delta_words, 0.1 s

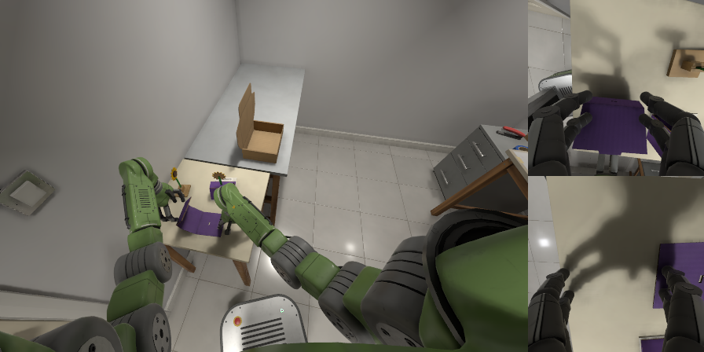R -121 834 350, 2 100 0, -99 2 13, 126, tips 18 -74 147, 18 74 147, -18 74 146, -18 -74 147. L -369 736 381, 14 99 -1, 4 1 100, 67, tips 18 42 147, 18 -41 146, -18 -44 146, -18 44 147. Base. Camera 850, 0 80 60, 100 0 0

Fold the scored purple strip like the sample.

R right 4 down 7 near 2 tipright 2 close 9t500500500i500494502m500496501r500500500 L right 18 up 2 near 2 tipnear 2 ccw 9 tipright 2 open 1t500500500i500500500m500497500r500499500
